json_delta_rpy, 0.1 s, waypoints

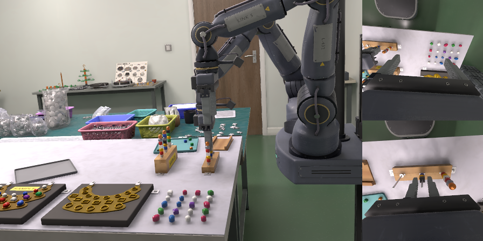R 407 109 923, -1 0 -100, -5 100 0, 23. L 363 331 1079, 0 0 -100, 0 100 0, 110. Base. Camera 208 1390 1297, 22 -95 -21, -98 -20 -8

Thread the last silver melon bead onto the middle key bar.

{"right": {"position": {"x": 0.8, "y": -0.7, "z": 16.9}, "rotation": {"roll": -0.1, "pitch": -0.4, "yaw": 0.4}}, "left": {"position": {"x": 0.1, "y": -0.6, "z": 0.1}, "rotation": {"roll": 0.1, "pitch": -0.1, "yaw": 0.0}}, "base": {"forward": 0.1, "left": -1.0, "turn_left": 0.0}}
